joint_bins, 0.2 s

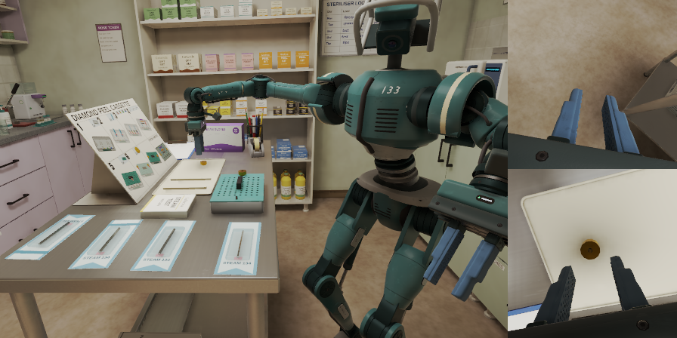R joints 113 73 -116 80 -82 88 -141, 451 -510 65, -1 0 -100, 56 83 -1, 40. L joints 24 62 0 107 -120 82 12, 516 436 110, 64 -3 -77, -6 -100 -1, 24. Torso joints 373. Base. Camera 875 575 367, -50 -81 -32, -85 53 -3

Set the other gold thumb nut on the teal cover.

120 131 127 134 126 117 130 94 128 128 128 128 128 128 128 55 128 128 128 128
